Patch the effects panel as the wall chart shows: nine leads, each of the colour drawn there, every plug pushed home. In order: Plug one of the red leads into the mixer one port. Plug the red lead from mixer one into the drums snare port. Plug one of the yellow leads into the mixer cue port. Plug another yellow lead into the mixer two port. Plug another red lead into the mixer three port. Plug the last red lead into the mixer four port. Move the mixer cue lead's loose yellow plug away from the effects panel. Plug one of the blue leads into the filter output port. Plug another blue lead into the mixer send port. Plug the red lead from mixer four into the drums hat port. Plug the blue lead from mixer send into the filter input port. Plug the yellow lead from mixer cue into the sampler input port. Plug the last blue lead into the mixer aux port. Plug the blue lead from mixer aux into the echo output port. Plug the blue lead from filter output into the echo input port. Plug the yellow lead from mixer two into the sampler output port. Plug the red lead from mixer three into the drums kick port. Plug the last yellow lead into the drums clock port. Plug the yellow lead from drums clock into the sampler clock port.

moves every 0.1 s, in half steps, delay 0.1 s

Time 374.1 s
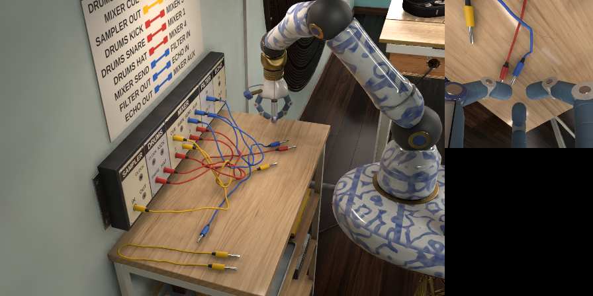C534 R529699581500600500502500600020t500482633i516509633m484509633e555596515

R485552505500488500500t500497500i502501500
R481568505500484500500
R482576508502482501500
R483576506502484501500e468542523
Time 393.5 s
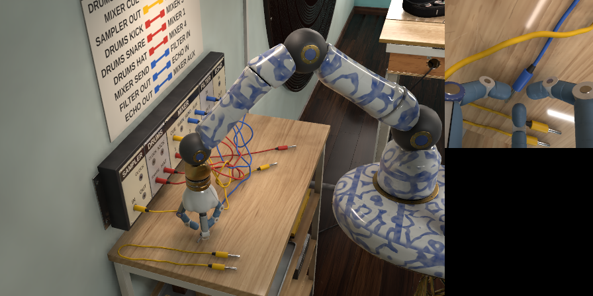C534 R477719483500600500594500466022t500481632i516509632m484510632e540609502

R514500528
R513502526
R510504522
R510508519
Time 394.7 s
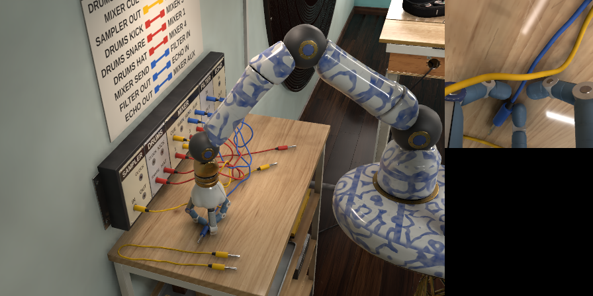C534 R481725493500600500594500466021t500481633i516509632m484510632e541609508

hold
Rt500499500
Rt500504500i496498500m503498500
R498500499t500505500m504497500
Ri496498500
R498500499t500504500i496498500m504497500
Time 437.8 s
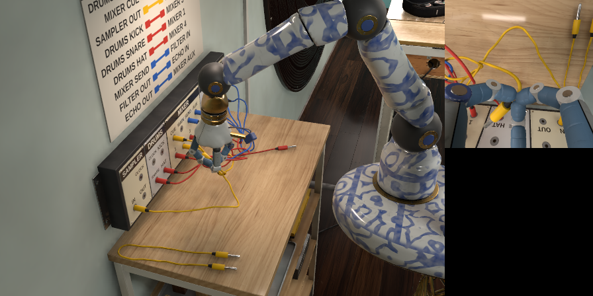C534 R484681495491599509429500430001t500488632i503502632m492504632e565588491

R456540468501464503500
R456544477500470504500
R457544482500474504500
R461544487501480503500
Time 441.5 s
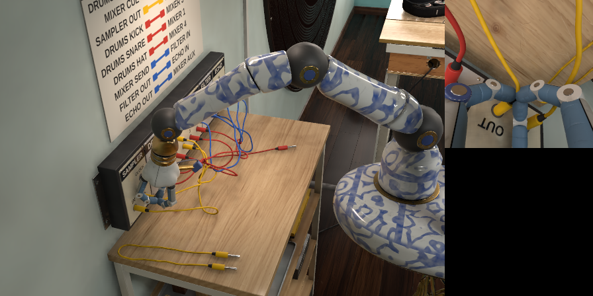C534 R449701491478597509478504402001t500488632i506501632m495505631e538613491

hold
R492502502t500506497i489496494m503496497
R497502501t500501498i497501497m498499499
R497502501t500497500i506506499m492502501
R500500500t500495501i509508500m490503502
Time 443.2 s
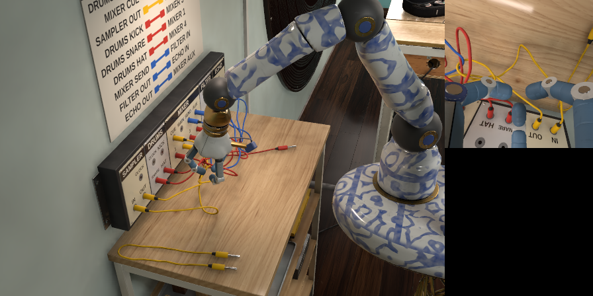C534 R486687500486598515433501425020t500482633i515509633m485509633e566587491

R596500589492582493500
R591502595493582496500
R586506600493582496500
R581508601492582498500
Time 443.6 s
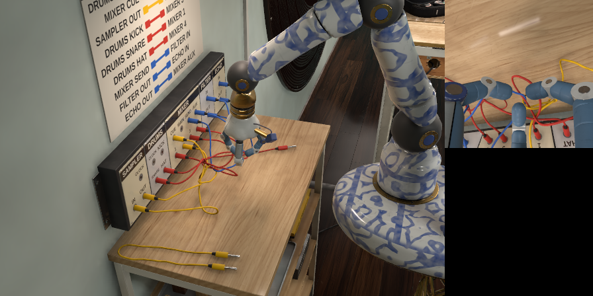C534 R506686518497599513403501474020t500482633i515509633m485509633e575582495

R573512606494582499500
R568514610495582502500
R563518612495582502500
R559520614495580504500
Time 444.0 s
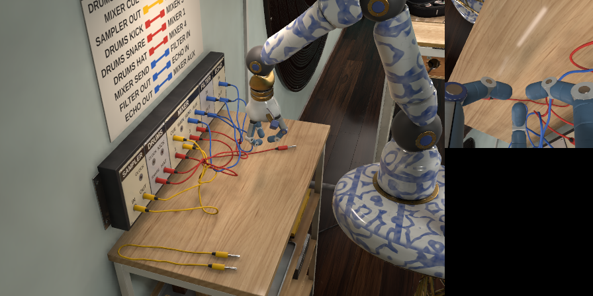C534 R521689540503600507406501533020t500482633i515509633m485509633e577581501

R552522615495580504500
R546526614497578505500
R534526602500572504500
R522524586500562504500
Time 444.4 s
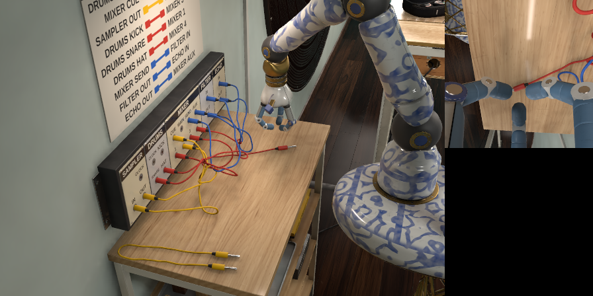C534 R532694563503600501439501579020t500482633i515509633m485509633e571585510

R512518560500544504500e466524527
R504514537501528503500e477516517
R500506516502512501500e490508506
R500502504502504501500
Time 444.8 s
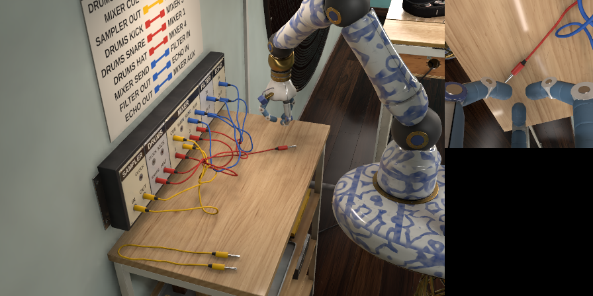C534 R535698577500600499469501595020t500482633i515509633m485509633e564590517

hold
hold
hold
hold
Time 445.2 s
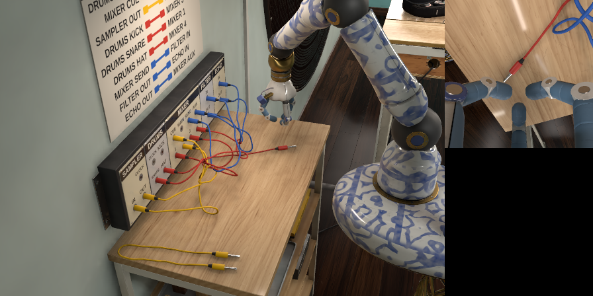C534 R535698578500600500471500596020t500482633i515509633m485509633e564590517

hold
R499500497
hold
R500500500
hold
R500502500
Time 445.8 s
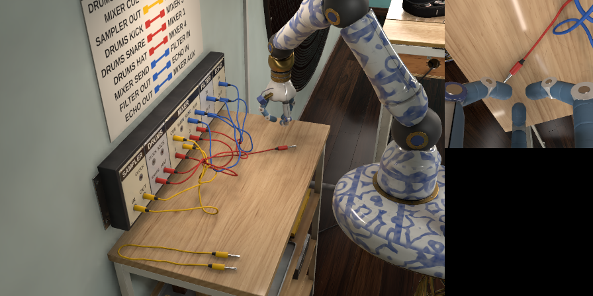C534 R534698577500600500471500596020t500482633i515509633m485509633e564590516

R496512500
R491528500500502500500
R484550500
R479568500500502500500
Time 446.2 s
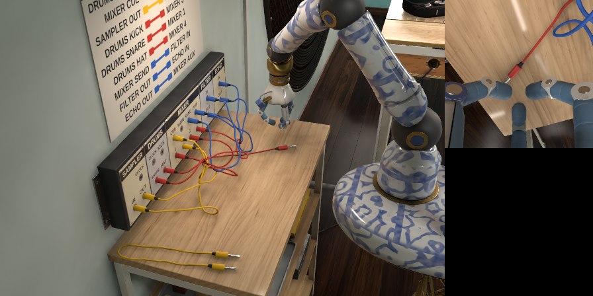C534 R533702577500600500472500596020t500482633i515509633m485509633e562591517

R479578500500502500500
R482578499
R487568499502502501500
R491554500
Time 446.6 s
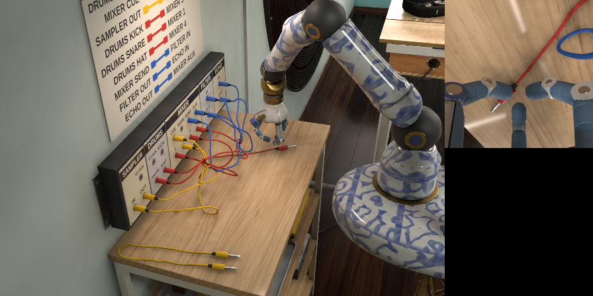C534 R529718577501600499473501596020t500482633i515509633m485509633e553599522

R496536500
R500520500
R500510500
hold
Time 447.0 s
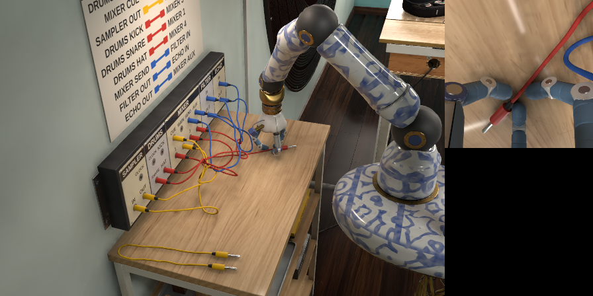C534 R528725577500600500473500596019t500483632i515509632m485509633e550604525

hold
Rt500504500i496498500m504497500
R500504500
Rt500504500m504498500
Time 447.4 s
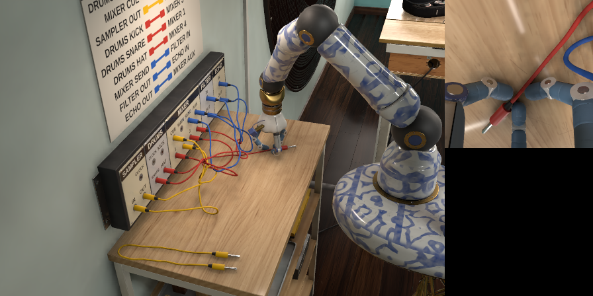C534 R528725577500600500473500596015t500485632i513508632m486508632e550604525

Rt500504501i496498501m504498501
Rm504498501
Rt500504501i496498501
Rt500505500i496497500m504497500
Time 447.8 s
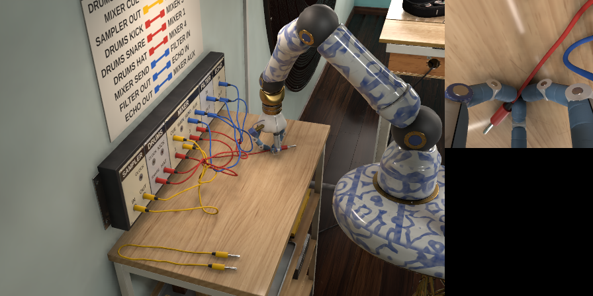C534 R528725577500600500473500596007t500488633i510506633m490506633e550604525

R500502500t500503500i495497500m505497500
R500498500t500500499i499499499
R501492498m506496499
R501476498m506496498
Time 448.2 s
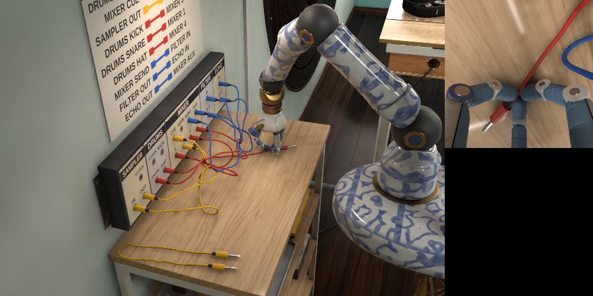C534 R528724577500600500473500596005t500488634i509506634m493505634e550604525

R500462500m506496498
R500462500t500503498i497498498m503497497
R500472500t500506496i494496496m506496494
R500486500t500505497i495497497m505497495
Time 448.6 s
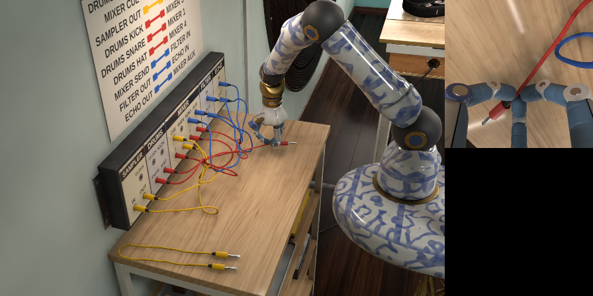C534 R528718577500600500473500596003t500488634i509505633m495503634e553600523

R500494500
hold
hold
hold
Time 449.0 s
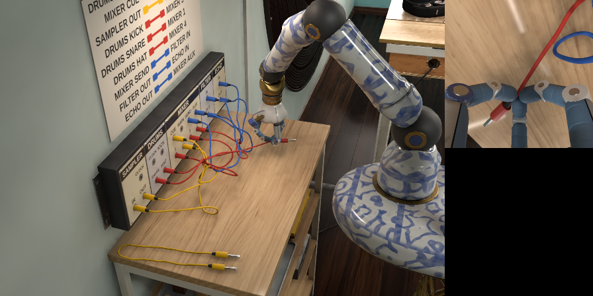C534 R528717577500600500473500596002t500488633i508505632m495504634e553599522

hold
hold
hold
hold
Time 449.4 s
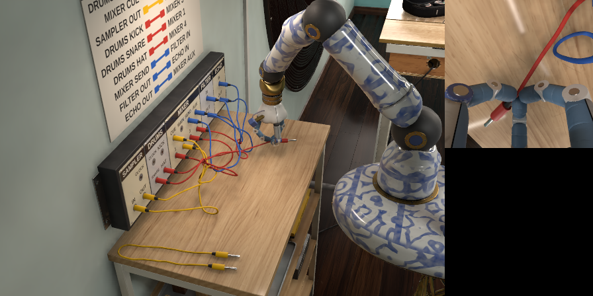C534 R528717577500600500473500596002t500488633i508505632m495504634e553600522

hold
hold
hold
hold
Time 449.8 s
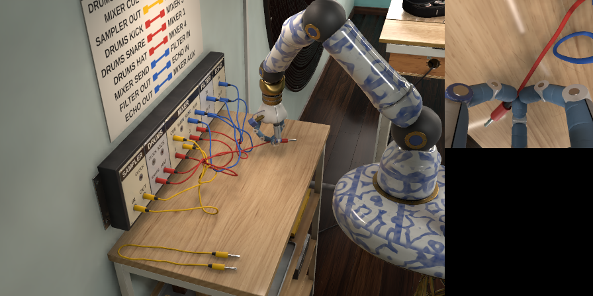C534 R528717577500600500473500596002t500488633i508505632m495504634e553600522

hold
hold
hold
hold
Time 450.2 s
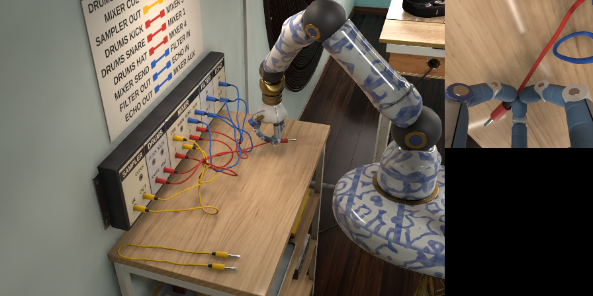C534 R528717577500600500473500596002t500488633i508505632m495504634e553600522

hold
R501494494
R504486484
R507472472500496500500
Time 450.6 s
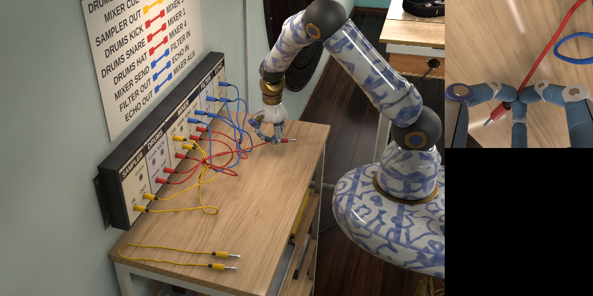C534 R528716576500600500473500596002t500488633i508505632m495504634e554599522

R510462462500492500500
R510452455498484499500
R507446451499476497500t500505497i496497497m506496495
R501440450499466497500i495496496m507495494
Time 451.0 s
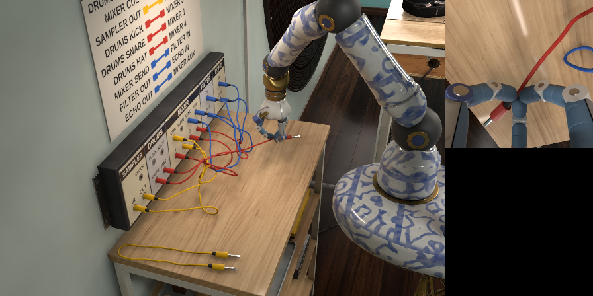C534 R530708568500600500466500594002t500488633i508505632m495504633e559593516

R496436450499458497500t500506496i494496495
R491432451499450497500t500507496i493495495m508494493
R486432453500444496500t500507495i492495494m509494492
R480432454502436497500t500508495
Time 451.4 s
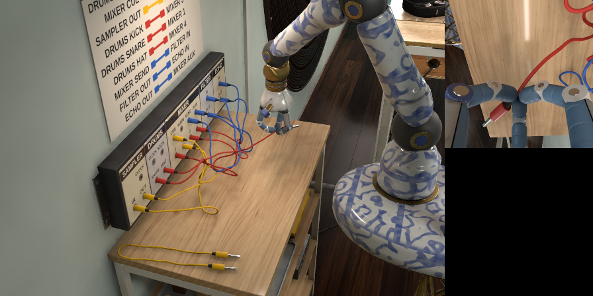C534 R530694558501600501438500578001t500489633i507505632m496503633e571585508

R476432454502430497500
R473436455502428497500
R469438457502428497500
R466442455502428497500
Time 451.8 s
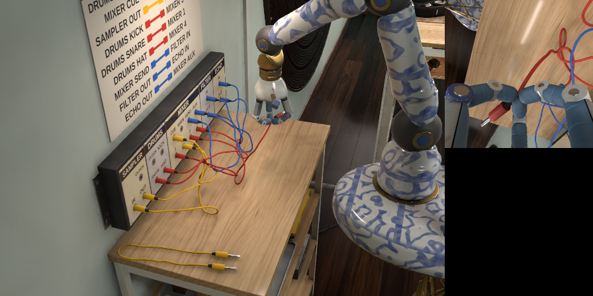C534 R525680548502600504408500539000t500489633i507505632m496503633e581580504

R464446454502428497500
R462454453503428499500
R459460454503428499500
R456464452503428499500
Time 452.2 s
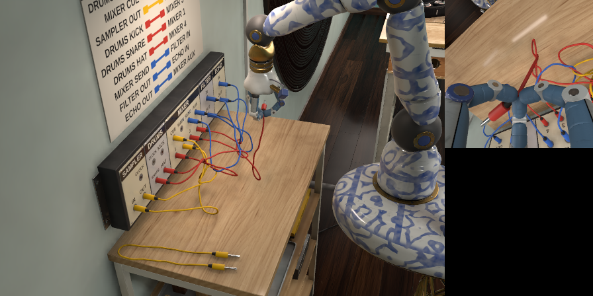C534 R517669539500600507401501488000t500489633i507505632m496503633e586578502

R453470453503428502500m509494492
R451480453503428502500
R449486452503428502500
R445496455502432501500e473506487
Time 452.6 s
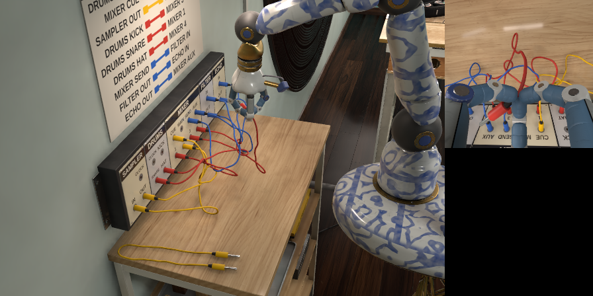C534 R508664529495599509420502440000t500490633i507505632m496503633e586579501

R442504456501436503500
R441512457501444503500
R444518461501452503500
R444528466501460503500
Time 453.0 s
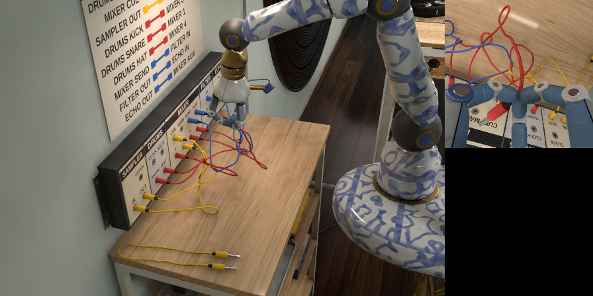C534 R495665519491599507454502411000t500490633i507505632m496503633e579580499

R445534471500466504500
R447542479501476503500
R452546487501484503500
R456550493
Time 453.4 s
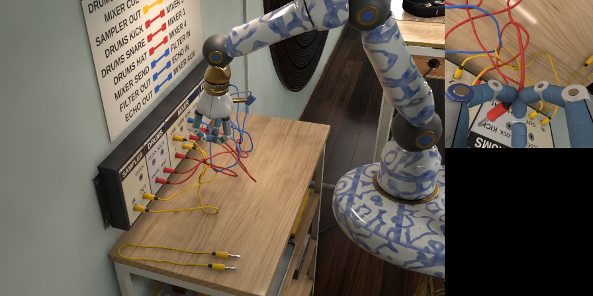C534 R484673514488599506474502403000t500490633i507505632m496503633e569585497

R463550497499498502500
R469546501
R477540503
R485530503t500506496i494495495m508495493
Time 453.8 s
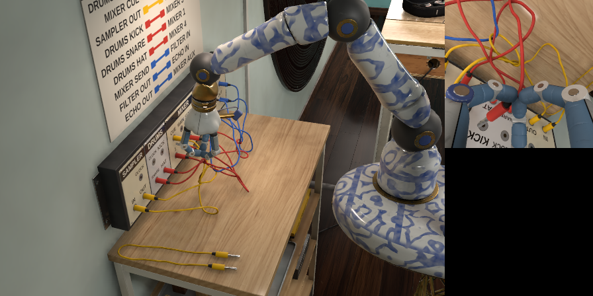C534 R477683513488599505476502403000t500490633i507505632m496503633e560590497

R492520502i494496496m507495494
R495508502t500503498i497497498m504497496
hold
R500500500
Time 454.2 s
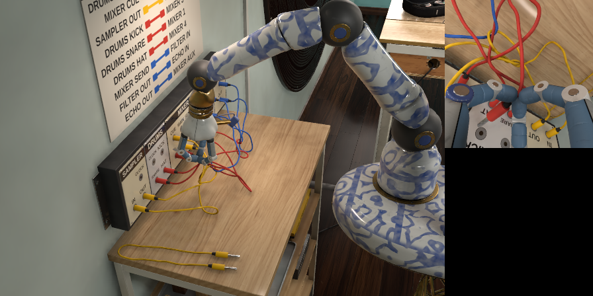C534 R475686513487599505476502403000t500489633i507505632m496503633e556593498

Rt500504498
R500500500500498500500
R493498501498494496500
R486498501498488492500
